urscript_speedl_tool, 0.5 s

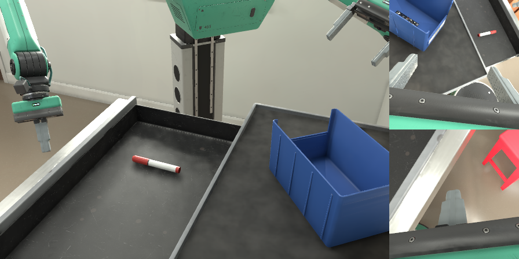R -377 578 788, 19 81 -56, -95 1 -31, 0. L 346 330 816, -66 66 -35, -60 -19 78, 110. Camera 657, -1 56 83, 100 1 0

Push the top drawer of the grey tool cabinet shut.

speedl(in_tool([-0.012, 0.002, 0.014, 0.00, 0.00, 0.00]), a=5) # right
rq_move(255) # right
speedl(in_tool([0.000, 0.000, 0.000, 0.00, 0.00, 0.00]), a=5) # left
rq_move(0) # left
